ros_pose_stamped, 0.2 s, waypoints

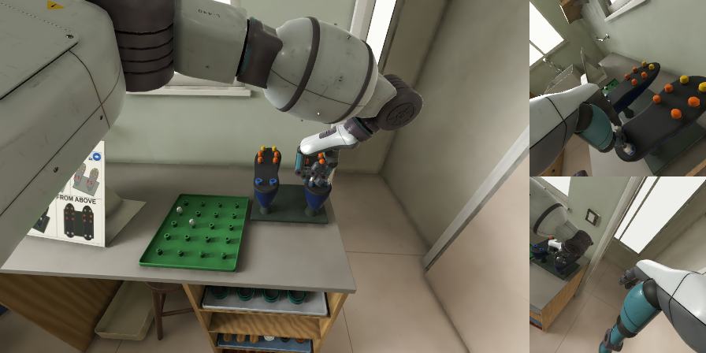R 469 -433 469, 0 0 -100, 100 0 0, 119, tips 21 -14 152, 30 130 154, 6 130 155. L 706 -103 175, 1 2 -100, -16 -99 -2, 3, tips 21 -40 154, 24 -74 155, 9 -55 93. Base. Head 3 36. Camera 243 5 514, 81 4 -59, 5 -100 0
right_pose: {position: {x: 0.4686, y: -0.4330, z: 0.4694}, orientation: {x: 0.707, y: 0.707, z: 0.000, w: 0.002}}
right_gripper: {position: 0.1190}
right_thumb: {thumb_x: 0.0213, thumb_y: -0.0136, thumb_z: 0.1519}
right_index: {index_x: 0.0299, index_y: 0.1296, index_z: 0.1536}
right_middle: {middle_x: 0.0057, middle_y: 0.1303, middle_z: 0.1545}
left_pose: {position: {x: 0.7064, y: -0.1034, z: 0.1747}, orientation: {x: -0.997, y: 0.081, z: -0.003, w: 0.008}}
left_gripper: {position: 0.0034}
left_thumb: {thumb_x: 0.0212, thumb_y: -0.0404, thumb_z: 0.1537}
left_index: {index_x: 0.0242, index_y: -0.0739, index_z: 0.1553}
left_middle: {middle_x: 0.0086, middle_y: -0.0545, middle_z: 0.0927}
base: {forward: 0.0000, left: 0.0000, turn_left: 0.000}
head: {pan: 0.053, tilt: 0.628}

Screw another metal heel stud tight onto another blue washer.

right_pose: {position: {x: 0.4688, y: -0.4329, z: 0.4693}, orientation: {x: 0.707, y: 0.707, z: 0.000, w: 0.002}}
right_thumb: {thumb_x: 0.0212, thumb_y: -0.0135, thumb_z: 0.1519}
right_index: {index_x: 0.0300, index_y: 0.1295, index_z: 0.1536}
left_pose: {position: {x: 0.7070, y: -0.1028, z: 0.1740}, orientation: {x: -0.985, y: 0.171, z: -0.003, w: 0.008}}
left_gripper: {position: 0.0000}
left_thumb: {thumb_x: 0.0232, thumb_y: -0.0621, thumb_z: 0.1467}
left_index: {index_x: 0.0272, index_y: -0.0538, index_z: 0.1474}
left_middle: {middle_x: 0.0086, middle_y: -0.0540, middle_z: 0.0893}
base: {forward: 0.0000, left: 0.0001, turn_left: 0.000}
